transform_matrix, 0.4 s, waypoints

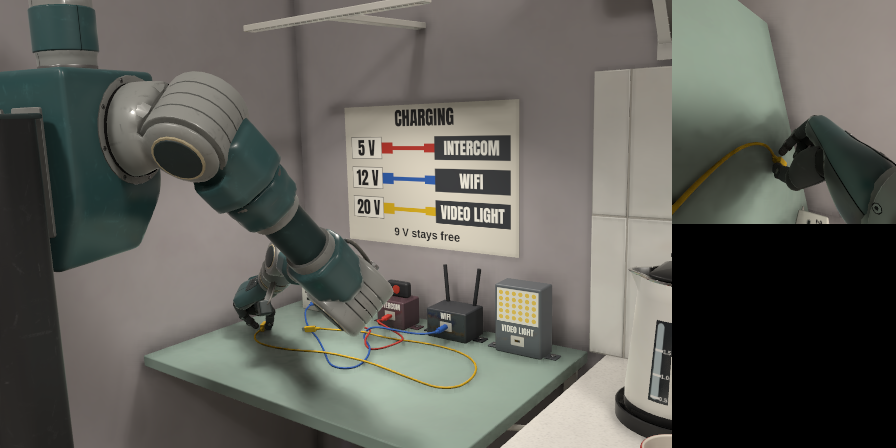R 606 59 16, 55 5 -83, -4 100 4, 5, tips 15 33 124, 16 61 126, 7 44 70, -10 42 64, -21 39 59. Base. Camera -595 -589 455, 92 36 -17, 35 -93 -5
matrix: -0.833 -0.041 0.551 0.606 -0.014 0.998 0.053 0.059 -0.553 0.036 -0.833 0.016; gripper: 0.005; thumb: 0.015 0.033 0.124; index: 0.016 0.061 0.126; middle: 0.007 0.044 0.070; ring: -0.010 0.042 0.064; little: -0.021 0.039 0.059
base: 0.000 0.000 0.000

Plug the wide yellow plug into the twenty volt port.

matrix: -0.818 -0.085 0.569 0.607 -0.006 0.990 0.140 0.054 -0.575 0.111 -0.810 0.034; index: 0.015 0.062 0.125; middle: 0.007 0.044 0.073; ring: -0.010 0.041 0.065
